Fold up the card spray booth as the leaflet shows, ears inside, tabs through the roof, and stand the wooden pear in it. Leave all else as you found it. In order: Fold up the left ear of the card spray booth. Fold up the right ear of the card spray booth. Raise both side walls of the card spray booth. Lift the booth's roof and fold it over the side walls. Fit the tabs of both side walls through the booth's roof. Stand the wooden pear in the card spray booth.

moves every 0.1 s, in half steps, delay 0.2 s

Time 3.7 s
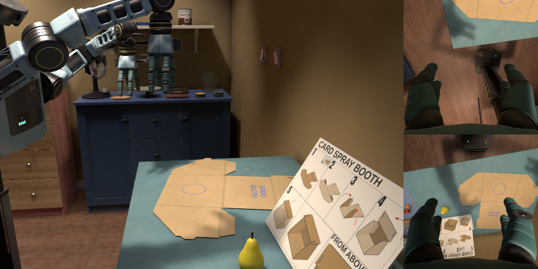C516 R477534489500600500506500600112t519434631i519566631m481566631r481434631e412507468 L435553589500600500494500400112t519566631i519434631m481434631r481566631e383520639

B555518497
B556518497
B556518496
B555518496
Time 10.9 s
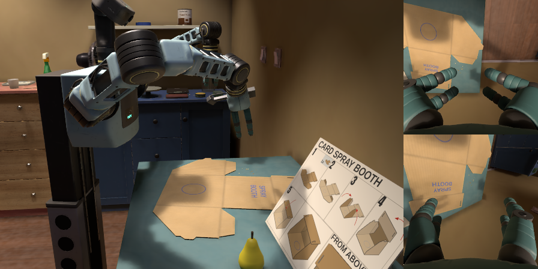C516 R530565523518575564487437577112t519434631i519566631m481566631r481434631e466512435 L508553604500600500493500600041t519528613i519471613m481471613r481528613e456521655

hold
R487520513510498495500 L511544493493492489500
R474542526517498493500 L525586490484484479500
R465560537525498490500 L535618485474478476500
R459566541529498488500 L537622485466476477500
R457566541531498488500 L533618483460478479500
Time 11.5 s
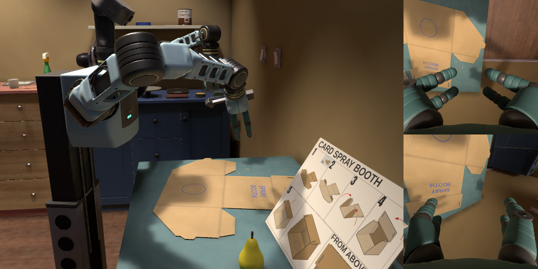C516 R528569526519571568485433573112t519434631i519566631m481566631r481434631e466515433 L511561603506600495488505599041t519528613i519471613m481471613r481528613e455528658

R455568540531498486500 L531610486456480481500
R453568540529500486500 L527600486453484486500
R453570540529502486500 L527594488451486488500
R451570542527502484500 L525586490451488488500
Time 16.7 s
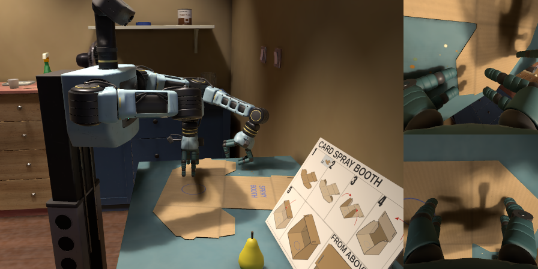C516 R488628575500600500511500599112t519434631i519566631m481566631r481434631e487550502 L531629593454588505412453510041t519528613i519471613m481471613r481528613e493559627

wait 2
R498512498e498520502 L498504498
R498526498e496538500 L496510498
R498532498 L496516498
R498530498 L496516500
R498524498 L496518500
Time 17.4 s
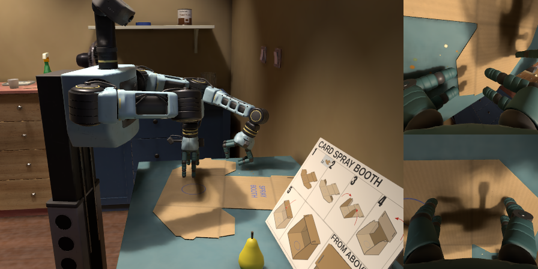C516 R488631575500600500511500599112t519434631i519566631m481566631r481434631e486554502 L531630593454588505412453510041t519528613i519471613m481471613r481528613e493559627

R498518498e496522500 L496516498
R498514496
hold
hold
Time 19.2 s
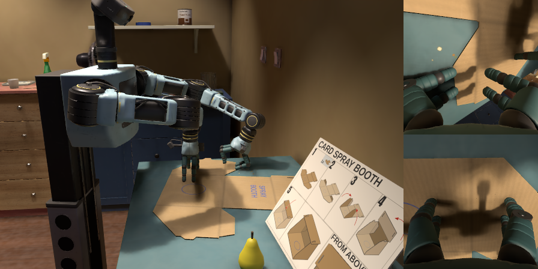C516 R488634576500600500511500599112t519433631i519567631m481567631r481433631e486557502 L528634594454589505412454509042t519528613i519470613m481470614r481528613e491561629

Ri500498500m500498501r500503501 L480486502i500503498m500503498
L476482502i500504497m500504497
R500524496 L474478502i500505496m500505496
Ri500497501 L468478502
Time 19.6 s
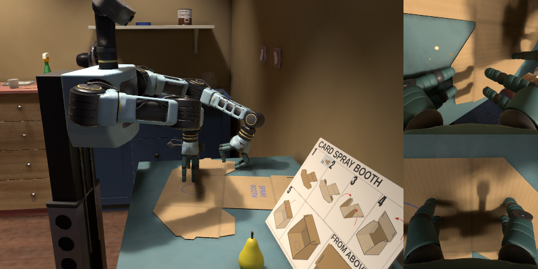C516 R488634576500600500511500599112t519433631i519567631m481566630r481433631e486557502 L527633594454589505412454509044t519528613i519468615m481468615r481528613e490560631

Rt500504501 L470478500i500506495m500506495
Rr500504502 L494480498i500506495m500506495
Rm500497502 L522486496m500506495
Rt500504502i500497502 L544520495i500503497
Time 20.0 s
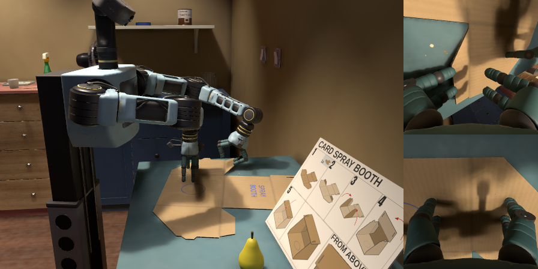C516 R488634576500600500510500599112t519433630i519566630m481567630r481433630e486557502 L525628594455589505411455509041t519528613i519471613m481471613r481528613e489558633

Rt500504502r500504502 L548550494i500499501m500499501
L516556497i500498502m500497503
Rt500504502 L480534502i500497503e495506508
Ri500496502m500496502 L463502511m500498502
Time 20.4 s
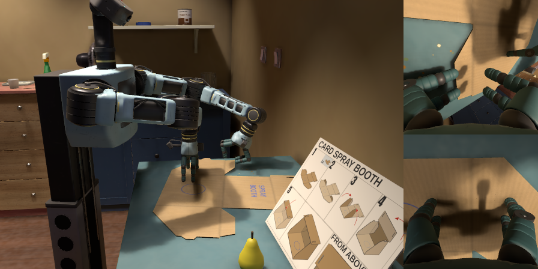C516 R488634576500600500510500599112t519434631i519567631m481567631r481433631e485557502 L530632594453588505413452509039t519528613i519474611m481474610r481528613e492562625

L463480517
L465470515
L459470513
Ri500495502m500495502 L449474512i500501499
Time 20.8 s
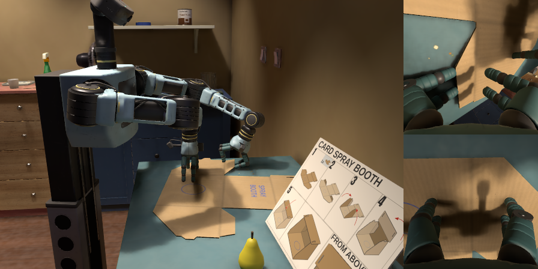C516 R488634575500600500510500599112t519434631i519567631m481567631r481434631e485557503 L527632594454589505412454510042t519528613i519470614m481471613r481528613e490559631

Rr500504501 L445482512i500501499
L446488508
L448500506i500501499m500501499
Ri500495502 L450514502
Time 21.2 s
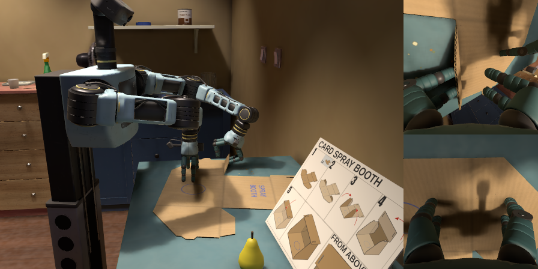C516 R488634576500600500510500599112t519434631i519567631m481567631r481434631e486557502 L519628596454589505412454510041t519528613i519471613m481471613r481528613e485558638

Rm500494502 L454524496
L461532495
Ri500495502 L472534496
Rt500505502i500495502m500495501 L484526499
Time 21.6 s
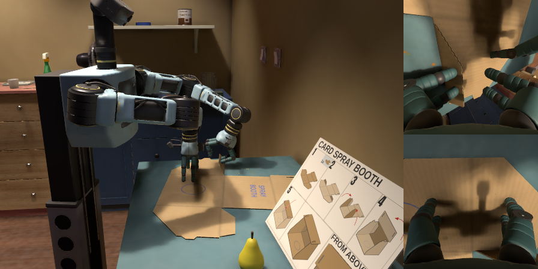C516 R488634576500600500510500599112t519433631i519567631m481566631r481434631e486558502 L512629596454589505412454509040t519528613i519472612m481472612r481528613e482558641

Rr500505502 L494512498m500499501
L508480497i500499501
R502520496i500494502m500494502 L522450496
R502490496 L546424494
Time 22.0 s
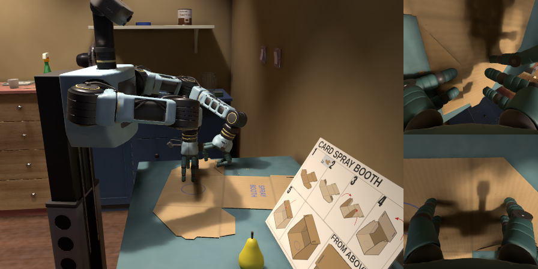C516 R488634576500600500510500599112t519433631i519567631m481566631r481434631e486558502 L509633596453588505412453509040t519528613i519472612m481472612r481528613e482559642

R502462496 L560416493i500499501m500499501e526470478
R502458498t499505501 L550434494e523474480
Rt500500499i500499500m500501500r500500501
R494484498t500497499i500503499m500504499r500497499 L506484496
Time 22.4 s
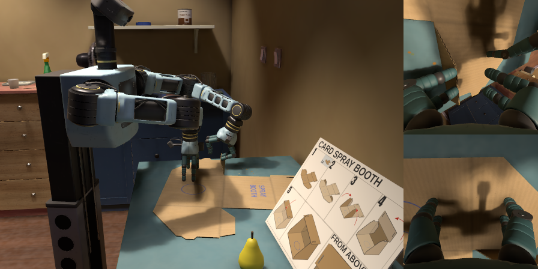C516 R489631575500600500511500599109t519437633i519563632m481562632r481437632e486556501 L517621596453588505412453509041t519528613i519471613m481471613r481528613e485555639

Rt500496499i500504499
R496498498t500497499i500504499m500503499
hold
hold
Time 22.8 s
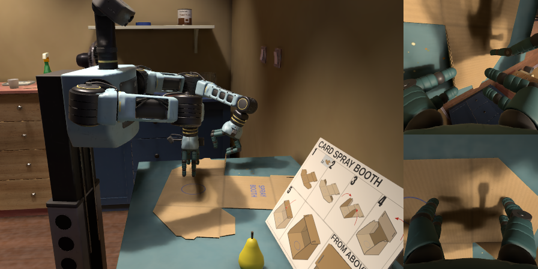C516 R488628575500600500511500599112t518435631i519564632m481565631r481435632e487555501 L519618595453588505412453509041t519528613i519471613m481471613r481528613e486554639

Rr500499500
L498500496
R496502498
L498502498
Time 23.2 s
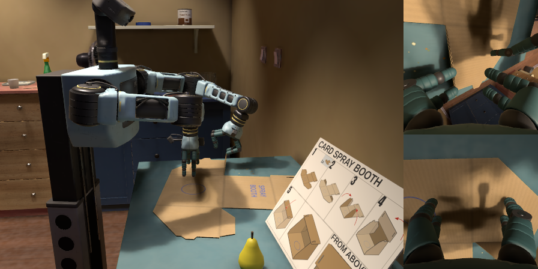C516 R488628575500600500511500599112t518434631i519566631m481566631r481434631e487555501 L519618595453588505412453509041t519528613i519471613m481471613r481528613e486554638

hold
hold
hold
L498498498
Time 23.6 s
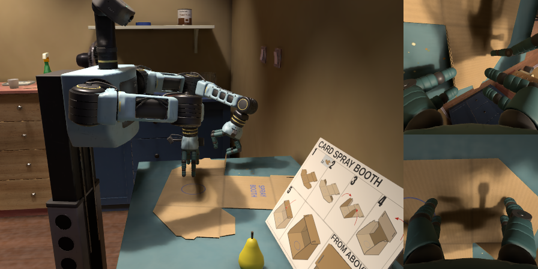C516 R488629575500600500511500599112t518434631i519566631m481566631r481434631e487555501 L519619595453588505412453509041t519528613i519471613m481471613r481528613e486554638

R503498482498508502500t500512500i500488500m500488500r500512500 L491498491496508496500t500512512i500487515m500487515r500514515
R512494451494522506500 L480496477489520491500t500524518i500477518m500478518r500523518
R520492422493536511500t500512500m500489500 L471494466481530485500t500533516i500466515m500467515r500534515
R527492406491544513500t500511500i500491499m500490500r500510499 L465492459479536482500
R526492400489548513500t500512496i500490499m500489499r500510499e518490422 L463492457476540480500t500513501i500484501m500484501r500516501
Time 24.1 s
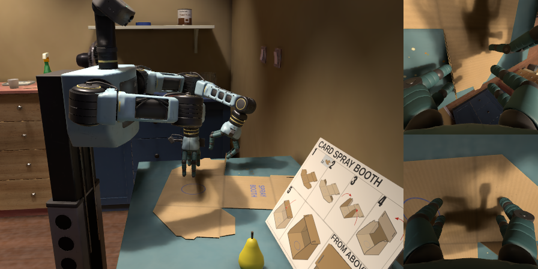C516 R490628570497600498521503598093t518446631i519555632m481555631r481444632e488555496 L517618592457590505412457519086t519552630i519450630m481450630r481550630e484554640

R528490399489548513500t500511491i500490497m500489495r500511497 L463492457476540480500t500505499m500493499
R526490400487548513500t500516483i500489490m500489489r500511489 L463492459475540482500
R528490399489548513500t500514485i500485484m500483482r500516484 L463494459475540482500r500501500
R528492399489548515500t500505493i500485484r500514484 L463494457477540482500
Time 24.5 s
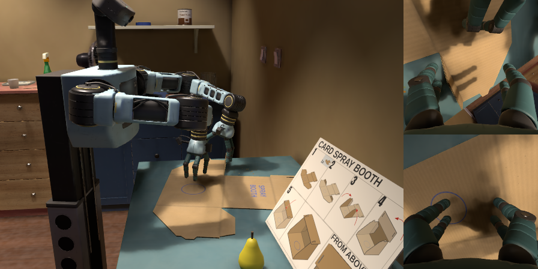C516 R494626553489599494546510588065t518462622i519543629m481542627r481457628e491553483 L512617586468595501415471544112t519565631i519434631m481435631r481565631e481554644

R528492399489548515500t500503496i500495493m500495493r500505493 L463494457477540482500
R526492400487548515500t500501500i500497497m500499498r500502497 L462494455477540482500
R526492398487548513500t500505498i500499501m500498500r500502501e490492429 L462496451477540482500e491496509
R526490400487548513500t500501499i500497497m500498498r500503497e489490431 L461498437481542483500
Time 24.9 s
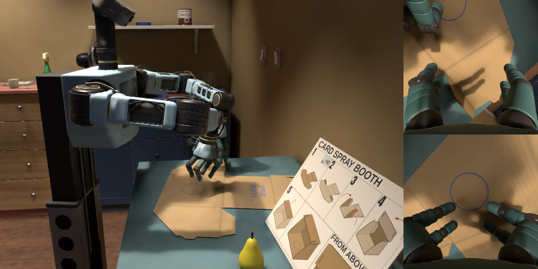C516 R499625537479597493567520572045t519471613i519532616m481531615r481468615e491553469 L506616579478597494426487566112t519566631i519434631m481434631r481566631e478554647

R528490399489546513500t500502499i500497499m500496499r500504499e485492431 L457502417487544485500
R528492398489546513500t500498500i500498498m500499499r500501498e483496435 L456508395493546487500
R528492398489548513500t500499500i500499498m500500499e481492437 L454514377499548486500
R528492398489548513500 L453518365501548486500
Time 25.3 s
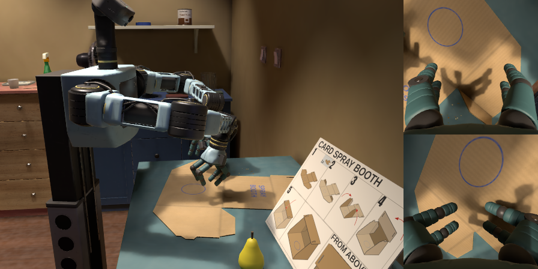C516 R504624521470595494581529550040t519473613i519529614m481528614r481472614e488552457 L500617566485598490444500583112t519566631i519434631m481434631r481566631e481555643

R528490399489548513500i500500499 L453518361503548486500
R526490400489548513500 L451516359503548488500
R526490400487546513500 L449516360503550488500
R526496402487546513500 L449518360503550488500e542514342
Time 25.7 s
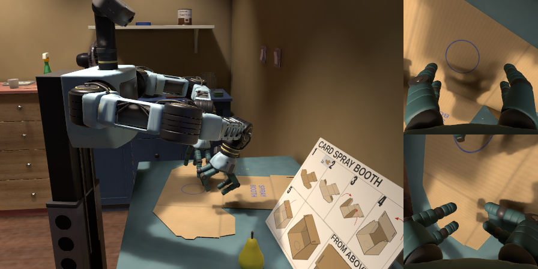C516 R508622504461592498589538524040t519472613i519528613m481528613r481471613e484551447 L493620544490599495469502595112t519566631i519434631m481434631r481566631e495559623

R529502407489542513500 L451518361503548486500e528506341
R536522421491536511500 L454526369501546488500
R545548440492528507500 L459538383501540488500
R543554463494518504500 L469538412499532492500
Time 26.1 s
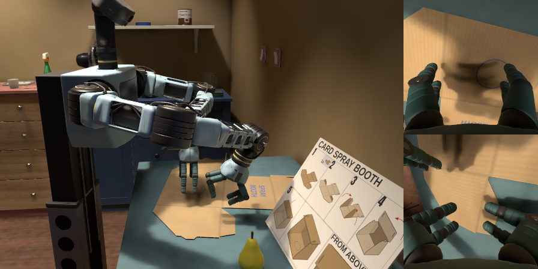C516 R513623488454589503589546499040t519472613i519528613m481528613r481471613e481551441 L485623521496600500496500600112t519566631i519434631m481434631r481566631e500561597

R529538482 L482526451500518494500
L492512481
R502504502
hold
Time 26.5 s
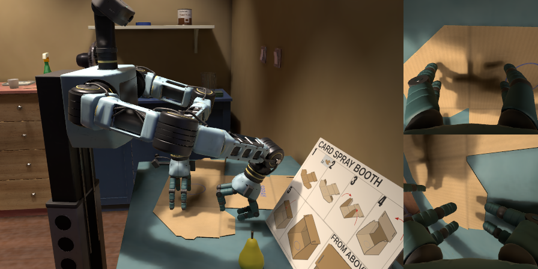C516 R519629483452588505587548491040t519472613i519528613m481528613r481471613e482555445 L481628510500600501510499599112t519566631i519434631m481434631r481566631e499563584

R498500502
hold
hold
R498498504 L498500504
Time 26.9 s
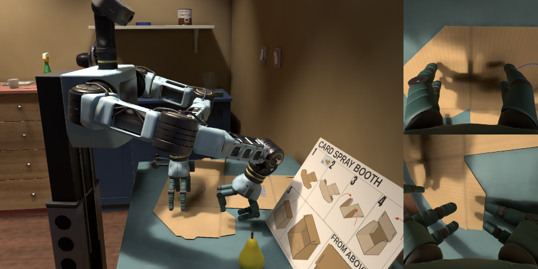C516 R519630483453588505588547491040t519472613i519528613m481528613r481471613e482555445 L481629510500600500510500599112t519566631i519434631m481434631r481566631e499563583

R499498508 L498498506
L498498506
hold
hold
hold
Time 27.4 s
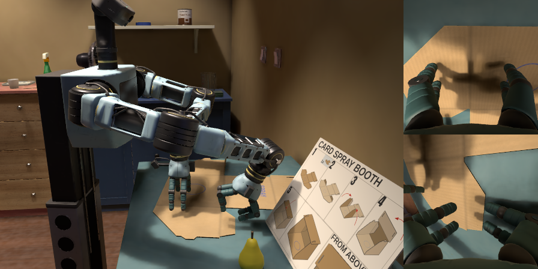C516 R519630484453588505588547491040t519472613i519528613m481528613r481471613e483555445 L481628510500600500510500600112t519566631i519434631m481434631r481566631e499563584

R496502500 L498514502
R496508500 L496526502500502500500
R496512500 L496532502
R496514500500500498500 L498530502
R494514500 L498524502
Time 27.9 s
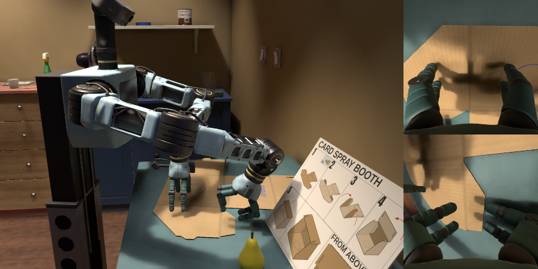C516 R519631484453588505588547491040t519472613i519528613m481528613r481471613e483556445 L481631510500600500510500599112t519566631i519434631m481434631r481566631e498565584

R494514500 L498520502
R494516500 L498518502
R494518500 L498520502
R490514503 L498522502r500499501
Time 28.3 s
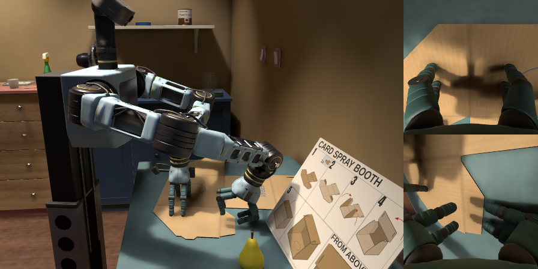C516 R519633484454588505588547491040t519472613i519528613m481528613r481471613e482557445 L481634510500600500511500599112t519566631i519433631m481434631r481567631e498566584

R486506503 L498524502t500499501
R482500501
R482500501 L498524504
R482498501 Lt500498501m500500501r500498501
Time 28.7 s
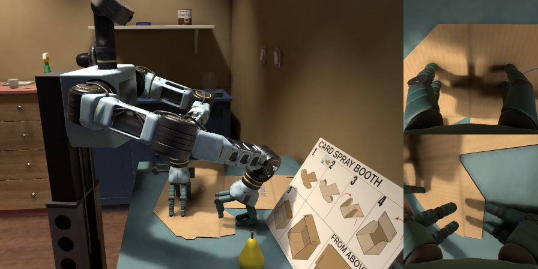C516 R517635484454589505588546491040t519472613i519528612m481528612r481471613e482558444 L481634510500600500511500599112t519567631i519434631m481434631r481567630e498566584

R480498502e497492492 Li500501501r500497502
R478496502 Lt500497501
R478494502
R476490502 Lr500497501
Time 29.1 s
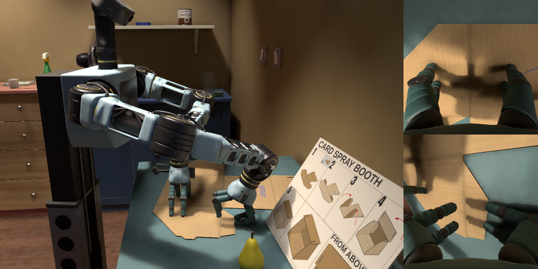C516 R516634484455589505589545491042t519472613i519530614m481530614r481471613e481556443 L481634510500600500511500599112t519567631i519433631m481434631r481567631e498566584

R478484502
R476480502500500504500i500496497m500496497 Lr500496501
R472478504i500495496m500495496 Lm500501500
R468480504i500494495 Li500502500
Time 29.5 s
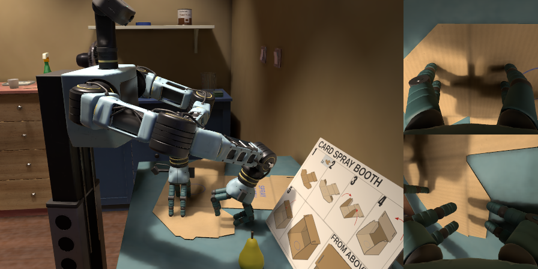C516 R515632484455589505589545491044t519472613i519532615m481532615r481471613e480555441 L481634510500600500511500599112t519567631i519433631m481433631r481567631e498566584

R468480504m500494495 Lt500497501
R492478503i500493495m500494495 Lm500502501
R522486500i500495495 Li500503501
R542520499m500497497 Lt500497502r500496502
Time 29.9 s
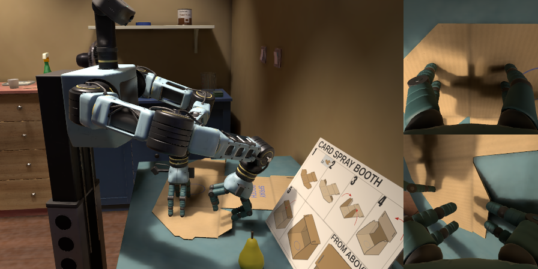C516 R513628484456589505589545490041t519472613i519529613m481529613r481471613e479553439 L480634510500600500512500599112t519567631i519433630m481433631r481567631e498566583

R548552496i500501501m500501501 L504524502500498502500
R514554499i500503503m500502503 Li500503502r500495502
R480534502m500503503 Lt500496502
R462502497e484490469
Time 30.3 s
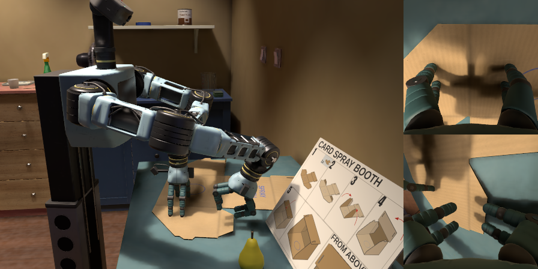C516 R518632484453588505588547491038t519472613i519526610m481526611r481471613e482557445 L480634510500600500511500599112t519567631i519433630m481433631r481567631e498566583

R461480493e483476463
R461470493e481476463 Lt500496501m500503501
R456470495 Li500504502
R448474498
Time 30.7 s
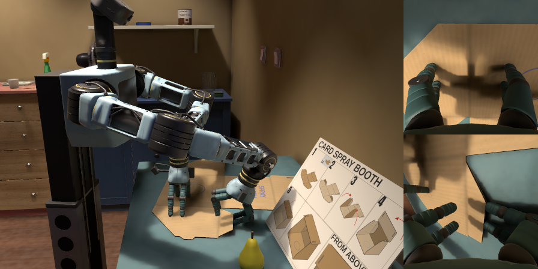C516 R515632484454589505588546491041t519472613i519529613m481529613r481471613e480555440 L480634510499600500512500599112t519566632i519433631m481433631r481566631e498566583

R450476502m500499499
R448488502
R448498504 Lr500495502
R450512508i500499499m500499499 Lt499496501
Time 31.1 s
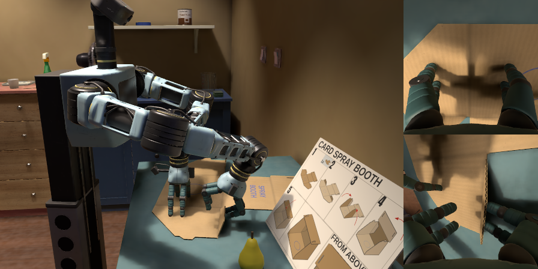C516 R507627484454589505588546491041t519472613i519529613m481529613r481471613e476553435 L480634510500600500512500599112t519566631i519433631m481433631r481567631e498566583

R455524512 Li500505501r500494502
R463532513 Lm500504502
R473534510i500499499
R482526505 L502524504i500505502
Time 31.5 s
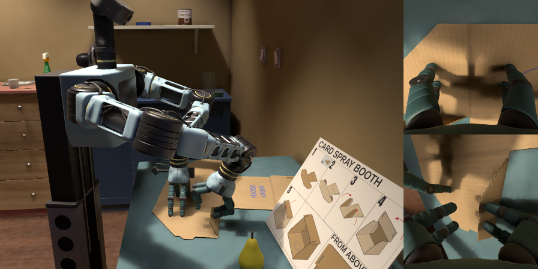C516 R499629485454589505588546491041t519472613i519529613m481528612r481471613e474554432 L480634510500600500512500599112t518567630i519434631m481434631r481567631e498566584

R492512503m500501501 Lt500495502
R508480499e504486502
R522450498i500501501 L502518502
R546424494 L502490502r500493503
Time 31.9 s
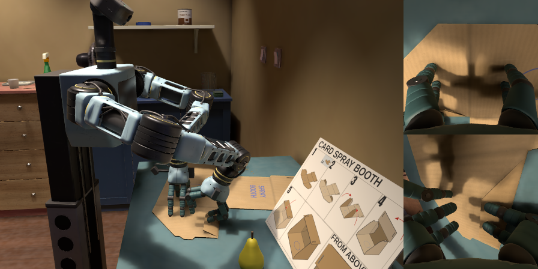C516 R497632486454589505588546491040t519472613i519528612m481528612r481471613e474554432 L480634510500600500511500599112t518566630i519433631m481433631r481567631e498566584

R562414493m500501501 L502462502
R550434496 L502458502t500496502
R528460500 Lt500501500i500500501m500501500r500500501
Lt500503499i500497499m500498499r500504498
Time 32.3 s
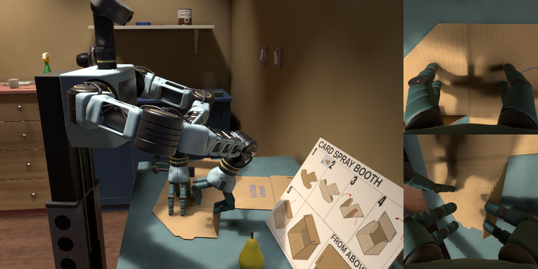C516 R504621485454588505588547491041t519472613i519528613m481529613r481471613e476550434 L481631510500600500511500599110t518562632i519437632m481436632r481562633e498565584

Lt500504499r500505498
L498498502
hold
hold
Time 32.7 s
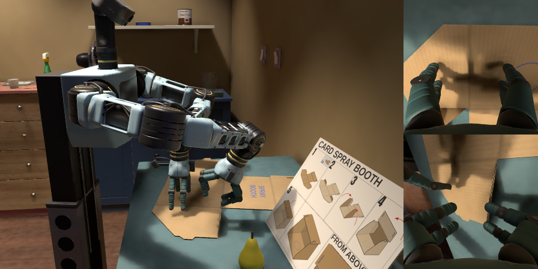C516 R506618485453588505588547491041t519472613i519528613m481529613r481471613e476549434 L481628511500600500511500599112t518565632i519435632m481435632r481564632e499564584

R490500499505490490500 L509498539494500500500t500491500i500508500m500507500r500493500
R482498495510480479500 L518496577490500501500t500488500i500511500m500511500r500489500
R475494494516470473500 L526494606486500501500t500490499i500511499m500511499r500489499e504488634
R473494494516468471500 L529494616484500501500t500490499i500510499m500510499r500490499e493482645
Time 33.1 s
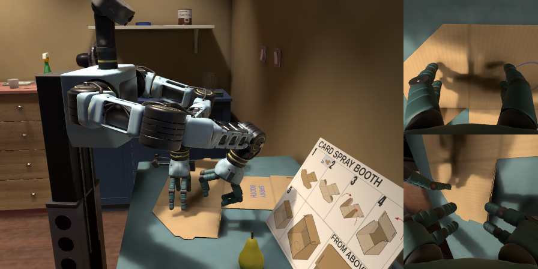C516 R506618484456589505589545494041t519472613i519528613m481529613r481471613e474548432 L482628513500600499511501599107t518561632i519438632m481438632r481562632e499564591

R473494492518466471500 L529494618484500501500t500489499i500510499m500510499r500490499
R475496488518466471500 L531496618486500501500t500488495i500512496m500512496r500488496
R475496488518466471500 L531494618486500503500t500487488i500512489m500512490r500488490
R473496488518468471500 L531494618486500503500t500484483i500517483m500517483r500483483
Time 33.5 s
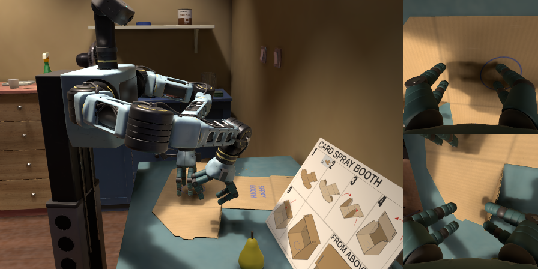C516 R503617483470595507595528514041t519472613i519528613m481529613r481471613e466547424 L487627531499599489511511599080t518547631i519451631m481451631r481549631e497561615

R473496488518468471500 L529494618486500501500t500492495i500508498m500509498r500491498
R473496490518468471500 L529496618486500501500t500490498i500519495m500519494r500481494
R475496490518468471500 L529496618486500501500t500497496i500505494m500504494r500496494
R475496488516468471500 L531496616486500501500i500500494m500499494r500501494
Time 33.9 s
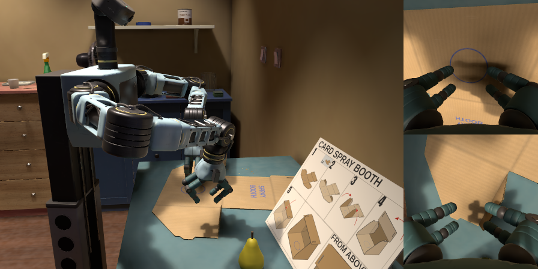C516 R499617481486598513594509534041t519472613i519528613m481529613r481471613e456547417 L493626550498598481511520597049t519532618i519467621m481467621r481533621e485558638

R475498486516466471500 L531494616486500501500i500497494m500497494r500503494
R477500486516464473500 L531494616486500501500t500495497i500506496m500507496r500493496
R481508483514462475500 L531494616484500501500t500500499i500499499m500500499r500500499
R486514481510460479500 L531494616484500501500i500499499m500499499r500501499
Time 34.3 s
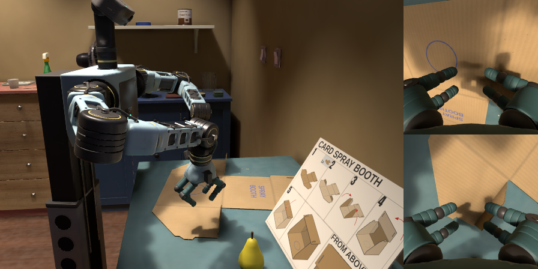C516 R495616479499598521585490551041t519472613i519528613m481529613r481471613e444548412 L498625569497596472511528595041t519528613i519471615m481471615r481529615e467553654

R492522477507458481500 L533496616484500501500
R496526474505456486500 L533496616486500501500
R498530472503456486500 L531496616486500501500
R498530472503454488500 L529498614484500501500
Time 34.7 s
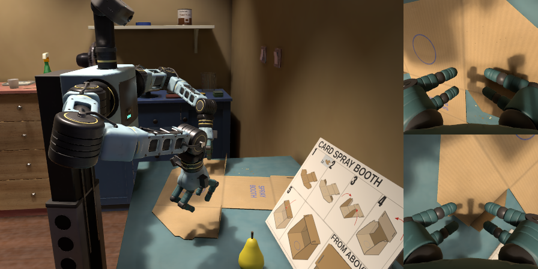C516 R494619476506596527569476568041t519472613i519528613m481529613r481471613e436548410 L504624588496593463510537592040t519528612i519472613m481472613r481529613e453550661

R498532472503454486500 L527504610480500502500
R498532472503454486500 L524512604478500502500
R498532472501454486500 L520524597472500502500
R498530472501454486500 L515532587470500502500
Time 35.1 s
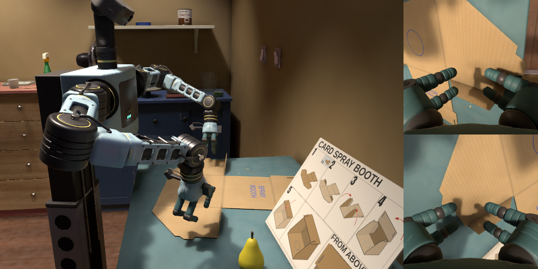C516 R494624472505595531547470583041t519472613i519528613m481529613r481471613e433549409 L509624606495588453510547588041t519528612i519471613m481471613r481529613e447548662

R498530472501454486500 L509526560478500500500
R500528474501456488500 L502514532488500499500
R498522480501468492500
hold
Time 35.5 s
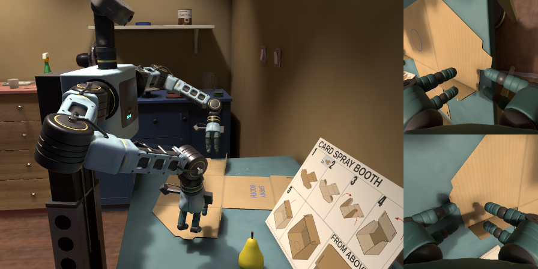C516 R494629467505594533522467592041t519472613i519528613m481529613r481471613e432550409 L511629619493580441509560580041t519528612i519471613m481471613r481529613e448549662

R498504494
R498500498
hold
hold
